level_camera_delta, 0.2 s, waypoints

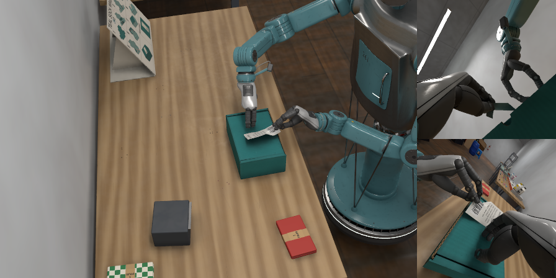R 63 1243 1328, -1 100 -1, -4 -1 -100, 31, tips 15 24 124, 21 70 125, 4 70 125. L 146 1215 1261, -92 26 -31, 24 97 8, 0, tips 14 -41 125, 22 -47 125, 5 -48 124. Base. Camera 2119, -5 71 71, 100 7 0

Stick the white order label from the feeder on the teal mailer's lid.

R499510502501500499499t500500500i500500500m500500500 L498498500501500500500t501480492i497511495m500504498 B500500500
